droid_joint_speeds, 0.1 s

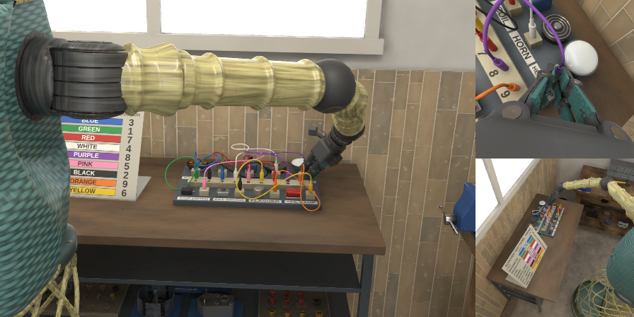R joints 81 53 66 53 -30 -46 -82, 921 -556 55, 39 49 -78, 79 -62 1, 12. Torso joints 843. Base. Camera -933 -658 775, 92 16 -35, 18 -98 2

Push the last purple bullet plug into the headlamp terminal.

[0.00, -0.01, 0.00, 0.00, 0.00, 0.00, 0.01, 0.77, 0.001, 0.000, 0.000, 0.00]
